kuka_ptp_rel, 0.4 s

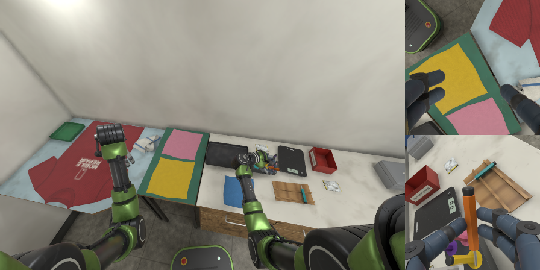R joints 0 4 90 -77 -72 -140, 496 -426 1011, -19 -77 -61, -74 53 -42, 10, tips 0 -15 145, 12 13 147, -12 12 146. L joints 9 15 121 -20 -100 -158, 528 332 1150, -1 0 -100, 75 66 0, 66, tips 0 42 145, 12 -41 146, -12 -41 146. Torso joints 768. Base. Camera 112 -5 1771, 65 -4 -76, -7 -100 0

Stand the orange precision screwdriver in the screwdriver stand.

R: PTP_REL {A1 -8.29, A2 3.49, A3 -11.71, A4 -9.61, A5 6.15, A6 -6.86}
R: GRIP(0.0)
L: GRIP(65.9)
